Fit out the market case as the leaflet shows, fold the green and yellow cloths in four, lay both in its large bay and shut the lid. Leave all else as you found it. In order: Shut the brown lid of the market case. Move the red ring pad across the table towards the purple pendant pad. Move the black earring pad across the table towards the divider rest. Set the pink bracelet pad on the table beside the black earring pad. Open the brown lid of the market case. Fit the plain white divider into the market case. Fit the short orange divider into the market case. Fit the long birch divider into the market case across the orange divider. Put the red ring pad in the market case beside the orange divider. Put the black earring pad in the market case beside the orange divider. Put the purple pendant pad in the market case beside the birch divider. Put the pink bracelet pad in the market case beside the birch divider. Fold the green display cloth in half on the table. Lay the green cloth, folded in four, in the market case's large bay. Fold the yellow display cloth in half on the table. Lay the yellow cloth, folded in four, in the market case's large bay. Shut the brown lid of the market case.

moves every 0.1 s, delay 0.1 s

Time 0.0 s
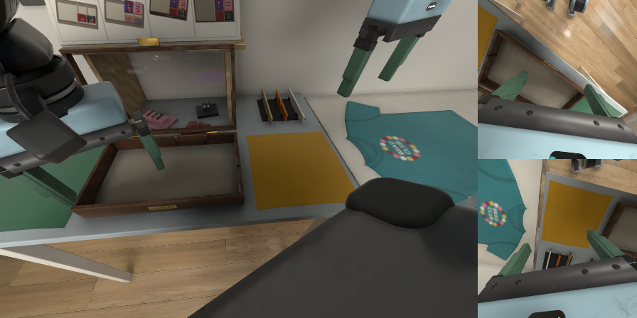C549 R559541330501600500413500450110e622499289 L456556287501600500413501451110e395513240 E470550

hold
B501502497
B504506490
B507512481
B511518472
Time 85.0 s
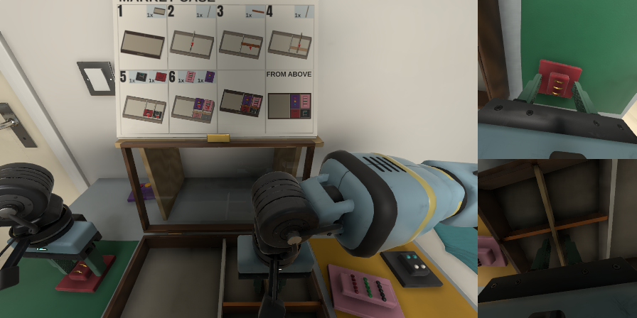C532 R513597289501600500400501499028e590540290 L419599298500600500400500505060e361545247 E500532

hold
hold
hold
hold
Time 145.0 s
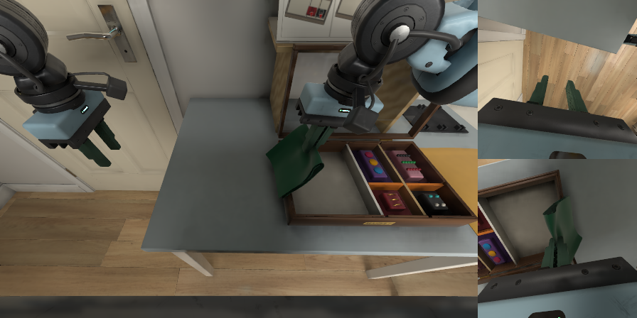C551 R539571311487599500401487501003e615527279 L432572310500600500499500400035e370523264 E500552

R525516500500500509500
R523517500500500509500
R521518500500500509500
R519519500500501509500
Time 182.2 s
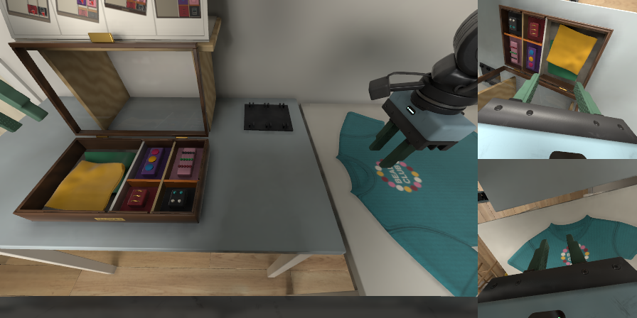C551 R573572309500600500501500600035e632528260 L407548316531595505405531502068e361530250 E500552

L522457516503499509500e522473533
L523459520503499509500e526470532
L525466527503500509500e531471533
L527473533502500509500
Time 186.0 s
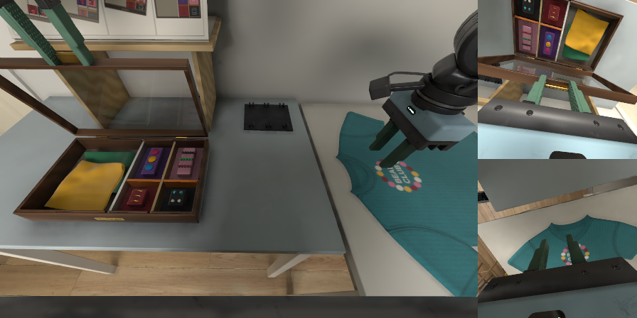C551 R573572309500600500501500600035e632528260 L433533322501600510400500502044e380512270 E500552

L499516461496500501500e482506483
L499519463496500500500e483506483
L499522464495501500500
L499525466495500501500
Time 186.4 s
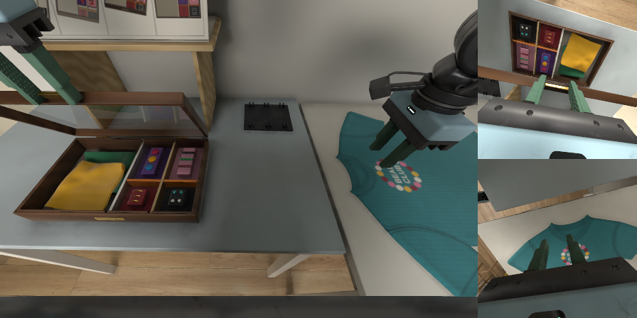C551 R573572309500600500501500600035e632528260 L432542303501600505400501502043e372515263 E500552

L499527468
L499529470497500501500
L499531473496500501500
L499533475496500501500
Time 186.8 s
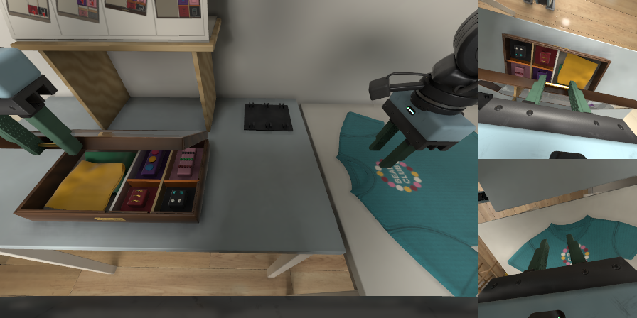C551 R573572309500600500501500600035e632528260 L432555290501600501400501502044e366522257 E500552

L499535478496500501500e491511489
L499536481496500501500
L499537484497500501500
L499537487497500501500
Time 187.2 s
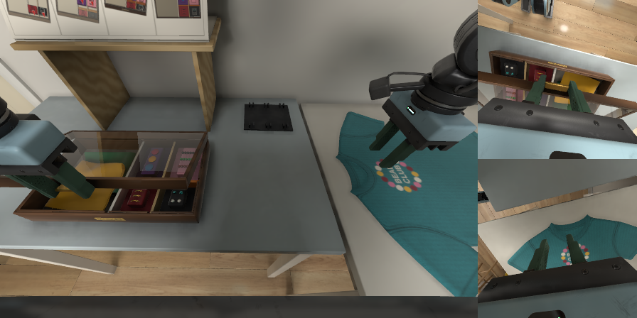C551 R573572309500600500501500600035e632528260 L432569283501600498400501502044e362528253 E500552

L499536491496500501500
L499529494
L499522497498500501500
L500516499
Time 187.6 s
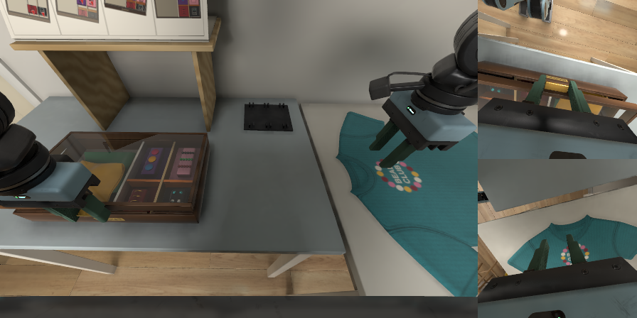C551 R573572309500600500501500600035e632528260 L432583280500600494400500502044e361533252 E500552

L500511499
L500505500499500500500
L499501500
hold
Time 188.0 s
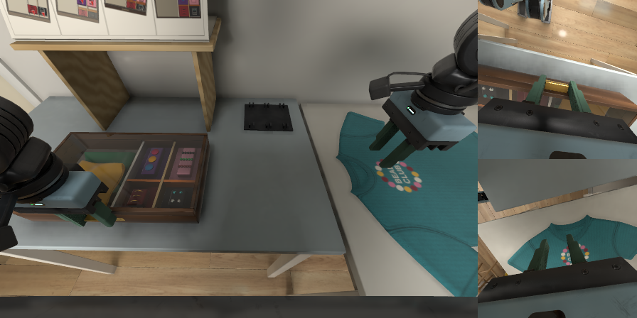C551 R573572309500600500501500600035e632528260 L432586280500600493400500502044e361534252 E500552

hold
L500500500500500500520
hold
hold
hold
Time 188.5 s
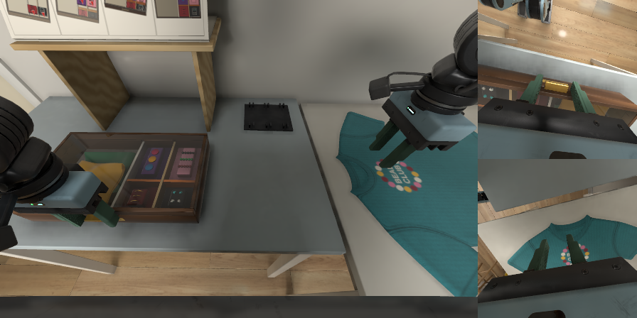C551 R573572309500600500501500600035e632528260 L432586280500600493400500502064e361534252 E500552

hold
hold
R500500500500500500540 L500495500e500495500
R500500500500500500540e500500500 L500489500e501492500
R500500500500500500540 L500479500
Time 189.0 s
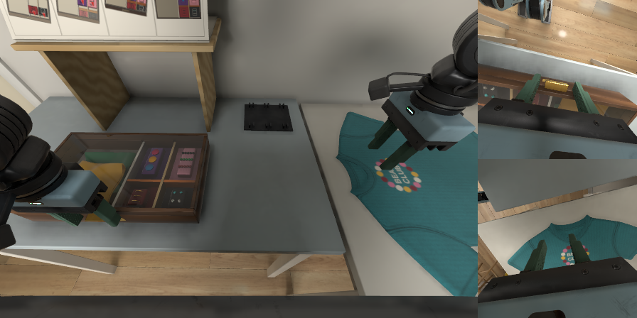C551 R573572309500600500501500600058e632529260 L432584280500600493400500502064e361533252 E500552

R500500500500500500540 L500470500500500500540
R500500500500500500537 L500462500500500500540
L500458500499500500540
L500460500499500500532e504482502
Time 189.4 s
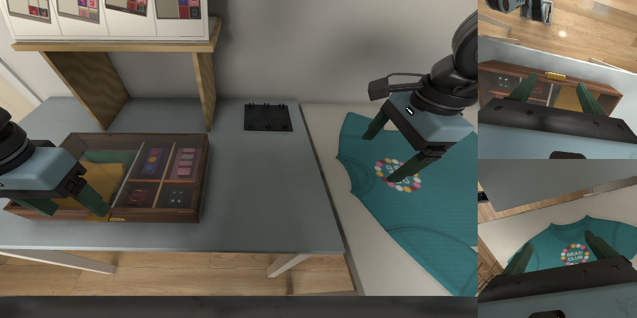C551 R573572309500600500501500600110e632529260 L432568280500600493400500502092e362528253 E500552

L500466500
L500476500
L500486500
L500494500
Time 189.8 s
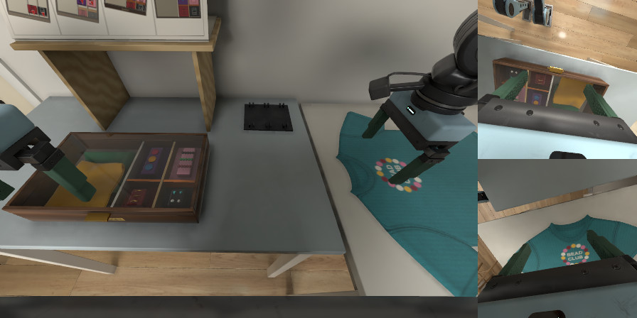C551 R573572309500600500501500600110e632529260 L432556280500600493400500502110e364522253 E500552

hold
L500500500
hold
hold
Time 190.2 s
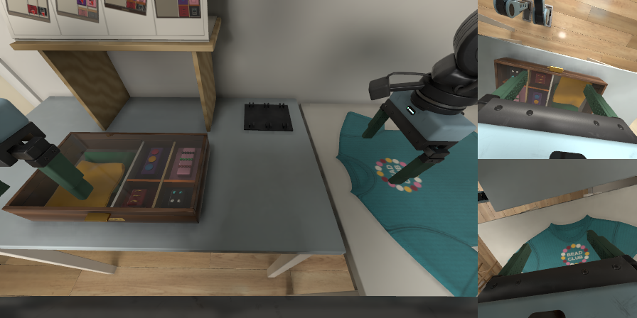C551 R573572309500600500501500600110e632529260 L432555280500600493400500502110e364522253 E500552

hold
hold
hold
hold
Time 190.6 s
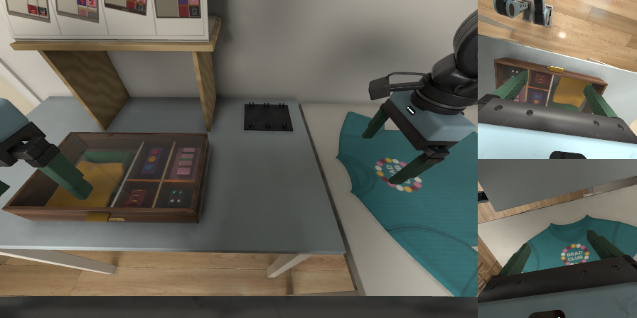C551 R573572309500600500501500600110e632529260 L432556280500600493400500502110e364522253 E500552

done
